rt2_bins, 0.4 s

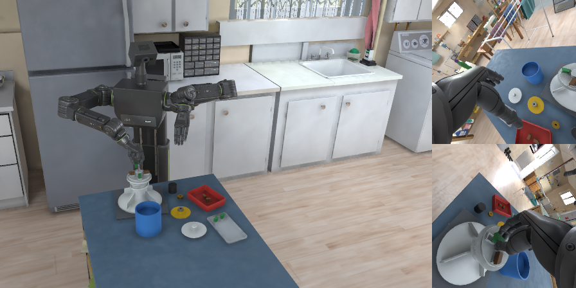R 492 94 204, 19 4 -98, -23 97 -1, 7, tips 12 29 104, 21 48 105, 6 49 105, -9 36 47, -18 35 43. L 502 300 363, 0 0 -100, -100 0 0, 81, tips 13 10 103, 18 -89 104, 3 -90 105, -11 -90 102, -24 -88 86. Base. Camera 2196 638 1202, -89 -9 -45, -12 99 4

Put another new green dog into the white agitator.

0 127 130 119 129 128 134 255 128 128 128 128 128 128 128 128 128 128 128 128 128 128 128 128 128 128 128 128 128 0 128 128 128 128 128 128 128 128 128 128 128 128 128 128 128 128 128 128
